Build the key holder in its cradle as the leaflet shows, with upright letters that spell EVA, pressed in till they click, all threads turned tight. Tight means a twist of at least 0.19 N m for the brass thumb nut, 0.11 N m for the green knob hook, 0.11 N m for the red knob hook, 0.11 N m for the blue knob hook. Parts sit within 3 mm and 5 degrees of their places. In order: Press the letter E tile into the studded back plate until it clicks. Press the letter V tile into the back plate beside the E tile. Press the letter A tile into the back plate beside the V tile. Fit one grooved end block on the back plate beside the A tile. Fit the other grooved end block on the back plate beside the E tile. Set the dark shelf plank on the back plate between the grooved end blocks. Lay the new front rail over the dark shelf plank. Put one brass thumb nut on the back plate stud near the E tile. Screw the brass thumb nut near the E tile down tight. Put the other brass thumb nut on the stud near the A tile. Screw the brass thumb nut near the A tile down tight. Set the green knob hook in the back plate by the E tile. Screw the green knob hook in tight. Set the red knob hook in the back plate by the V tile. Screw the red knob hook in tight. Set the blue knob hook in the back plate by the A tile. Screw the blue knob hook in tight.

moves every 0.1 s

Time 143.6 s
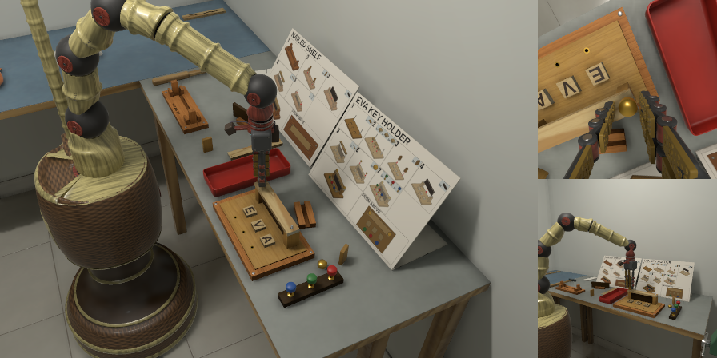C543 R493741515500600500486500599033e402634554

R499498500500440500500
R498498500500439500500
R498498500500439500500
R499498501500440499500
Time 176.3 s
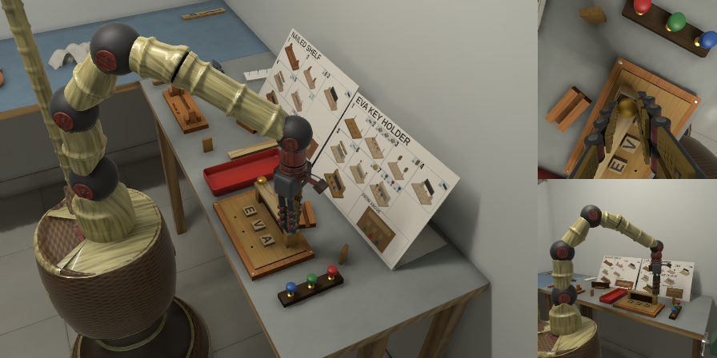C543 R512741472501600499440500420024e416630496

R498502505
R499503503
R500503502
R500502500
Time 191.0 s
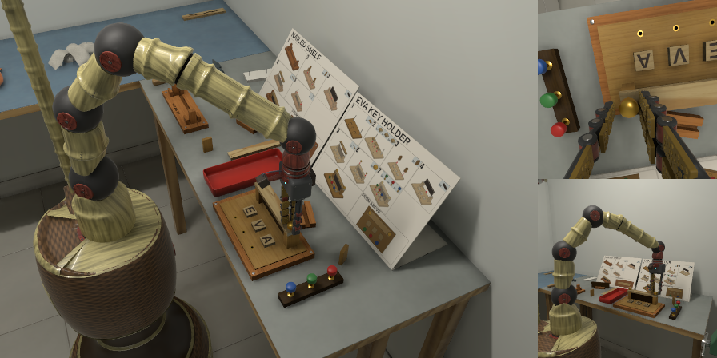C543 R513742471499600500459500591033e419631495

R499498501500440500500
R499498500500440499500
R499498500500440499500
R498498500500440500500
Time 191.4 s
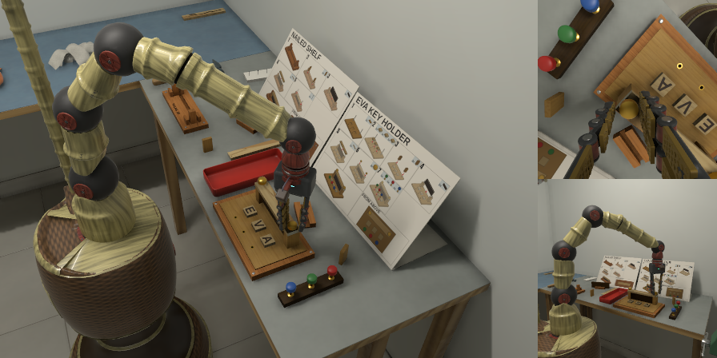C543 R513742471500600500404500527033e418630495

R499498501500440500500
R499499501500439500500
R499498500500439499467
R498498500500440499500
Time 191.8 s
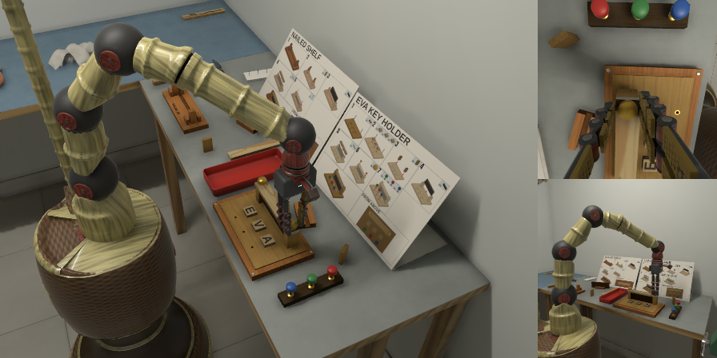C543 R513742471500600500418500443033e418630495

R498498500500444500500
R498498501500464500500
R499498501500486500500
hold
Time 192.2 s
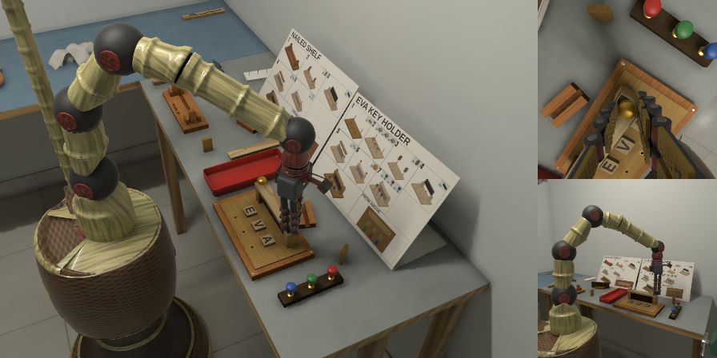C543 R513742471500600500449500414025e418630495

hold
hold
hold
R498498500500524500500
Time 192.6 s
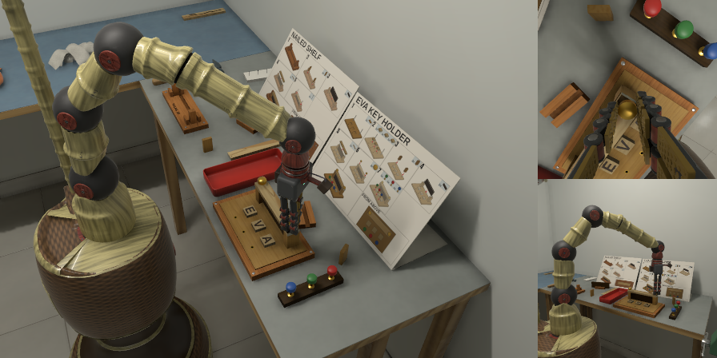C543 R513742471500600500446500416024e418630495

R498499500500548500500
R498499500500560500500
R499499500500560500500
R499499501500560500500
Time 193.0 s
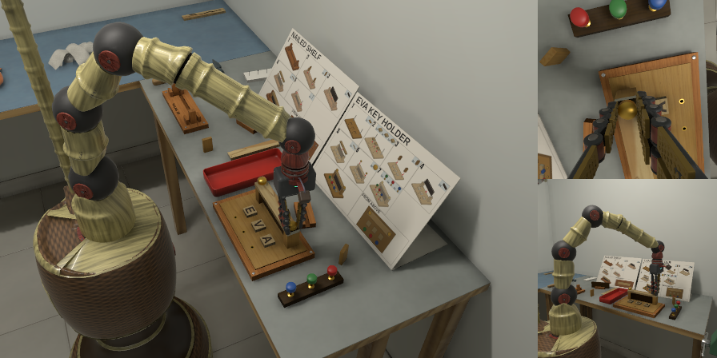C543 R513742471500600500401500484024e418630495

R499499501500561500500
R500499501500561500500
R500499501500560500500
R500499501500560501500
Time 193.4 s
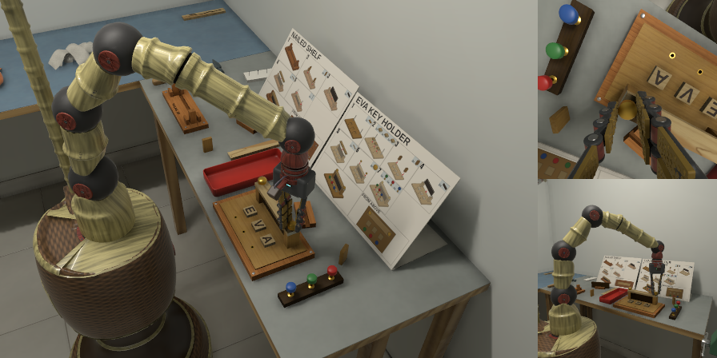C543 R512742471500600499418500557024e418630495

R501499501500561500500
R501499500500561500500
R501499500500560500500
R501499499500560499500
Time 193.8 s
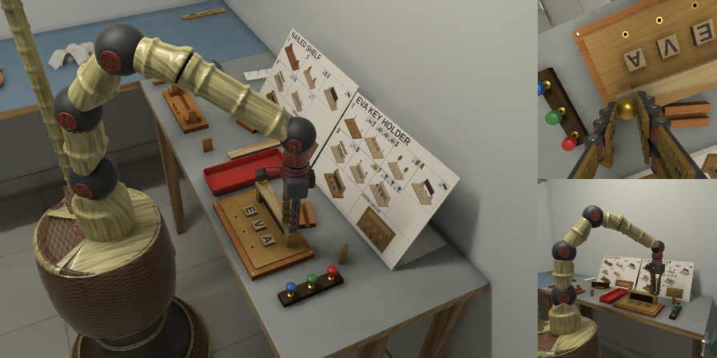C543 R512742472498600500502500600024e419631495

R501499499500558499500
R501499499500545499500
R501499498500530499500
R501499498500522499500
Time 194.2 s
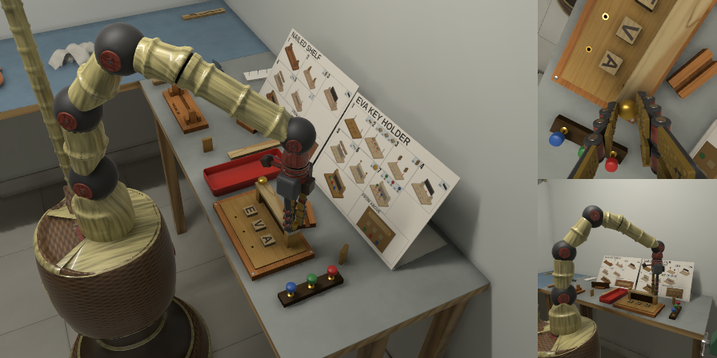C543 R512742472499600500557500582024e419631495

R501499498500520499500
R501499498500519499500
R501499497500522499500
R501499497499536499500
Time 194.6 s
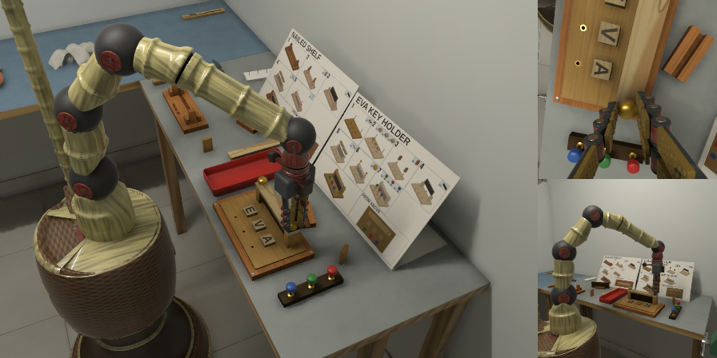C543 R513742472499600501581500559024e419631495

R501499497499551499500
R500499497499559500500
R500499497499560500500
R500499497499560500500
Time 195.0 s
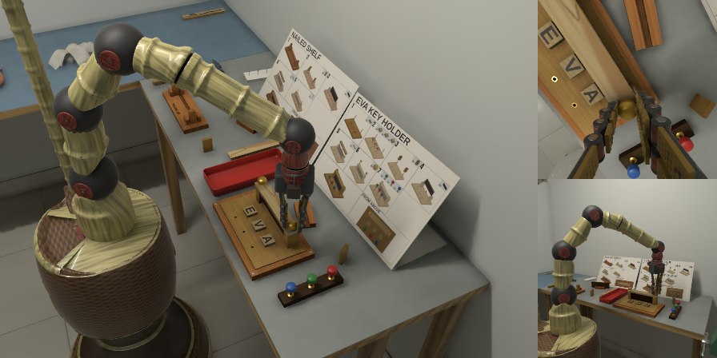C543 R513742472500600501598500480024e419630495

R500499497499560500500
R499499497499561500500
R499499497499561501510
R499499497499560501509
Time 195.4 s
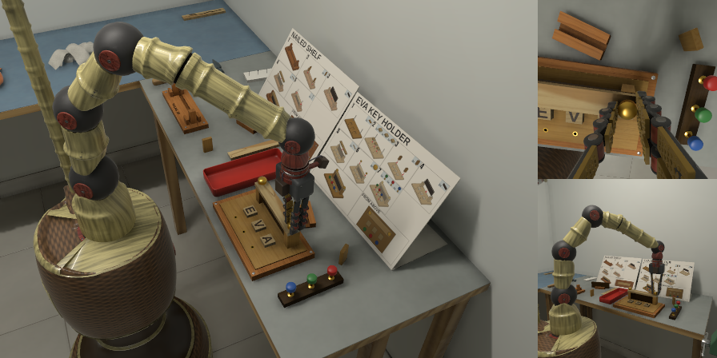C543 R513742472501600501547501412024e418630495

R498499498499552501500
R498498498499512500500
R499498499500468500500
R499498501500444500500
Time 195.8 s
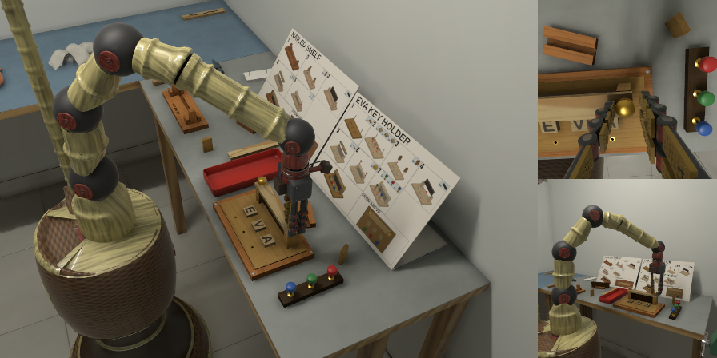C543 R513742471500600501548501412033e418630495

R499498501500440500500
R499498501500440499500
R498498500500440499500
R498498500500439500500
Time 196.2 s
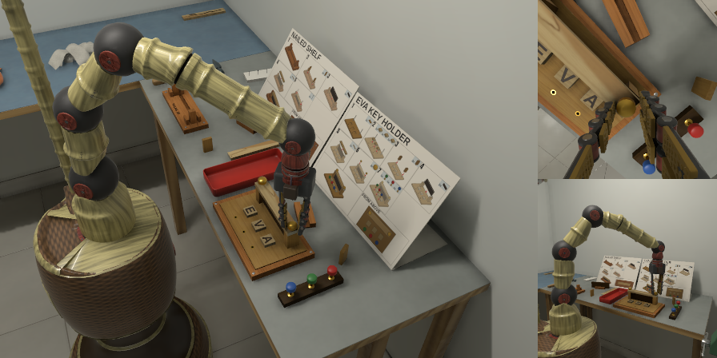C543 R513742471500600501598500480033e418630495

R499498500500439500500
R499499501500440500500
R498499501500440500500
R498498501500440500500
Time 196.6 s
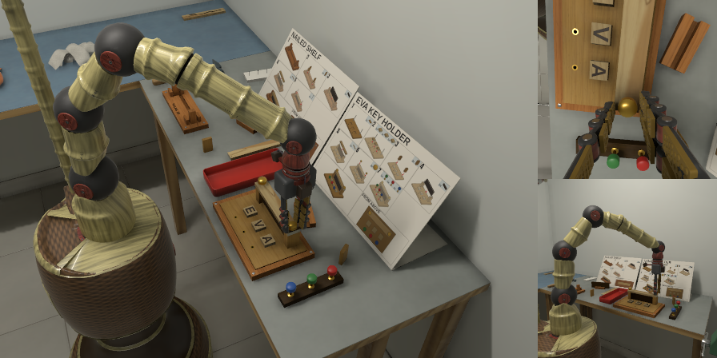C543 R513742471499600500578500563033e419630495

R499498500500440499500
R499498500500439499500
R499498500500439500500
R499498501500440500500
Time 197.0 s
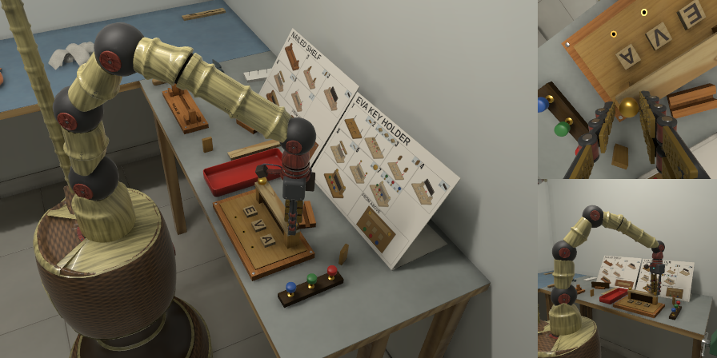C543 R513742471500600500512500599033e419630495

R499499501500440500500
R498499501500440500500
R498498500500440500500
R499498500500440500500
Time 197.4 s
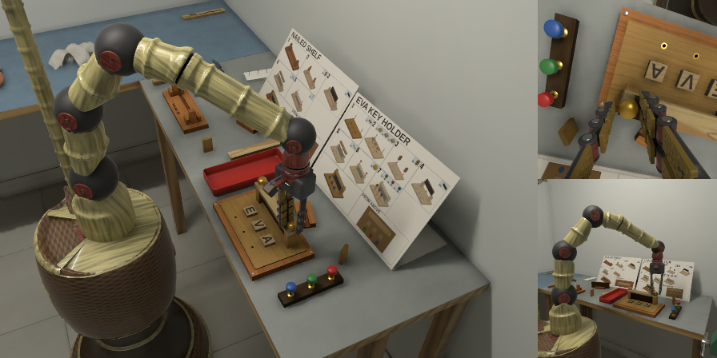C543 R513742471499600500425500566033e419630495

R499498500500439500500
R499498501500439499500
R499498501500440499500
R498498500500440500500
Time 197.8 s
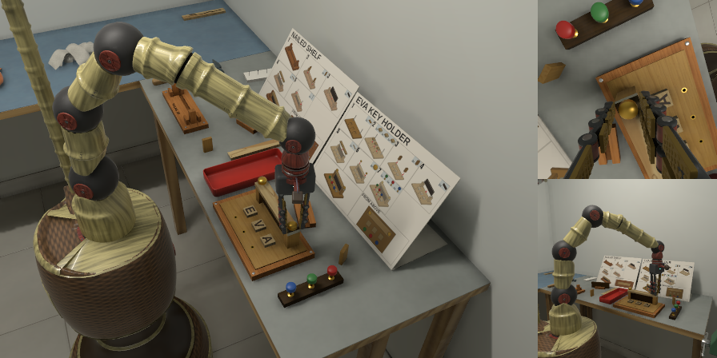C543 R513742471500600499401500484033e418630495

R498498500500440500467
R499498500500440500500
R499498501500444500500
R499498501500464500500
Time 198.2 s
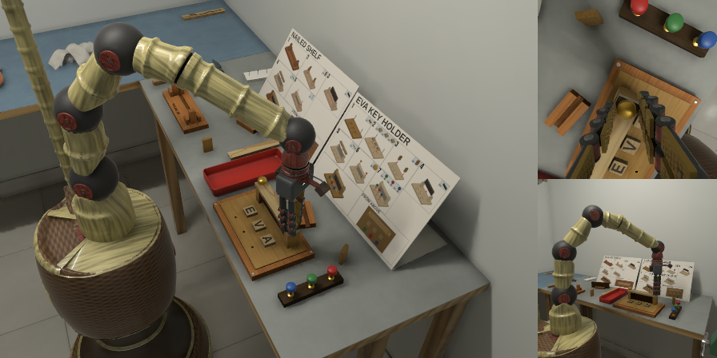C543 R513742471500600499438500421031e419630495

R498499501500486500500
hold
hold
hold
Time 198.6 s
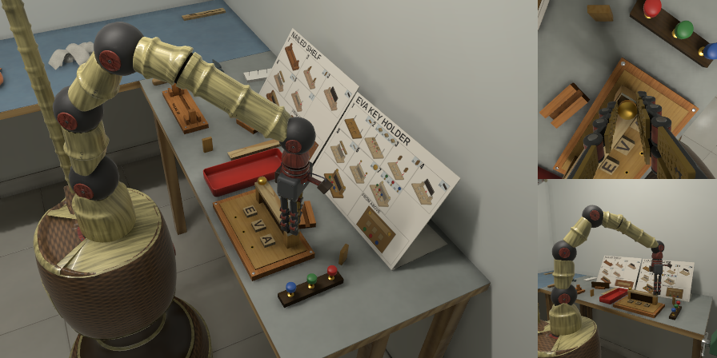C543 R513742471500600499449500414025e418630495

R498498500500500500500
hold
hold
R498499500500524500500
R498499500500549500500
